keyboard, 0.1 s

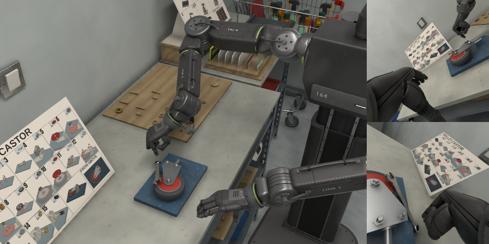R -89 866 961, -6 100 -2, -96 -6 -26, 0, tips 18 37 68, 15 39 104, 5 36 62, -8 33 56, -19 32 50. L 92 821 670, -29 96 4, 95 29 -12, 81, tips 13 10 103, 18 -89 104, 3 -90 105, -11 -90 102, -24 -88 86. Base. Camera 938, 0 61 79, 100 0 0

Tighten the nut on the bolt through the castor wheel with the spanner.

R> f4 w5 q2
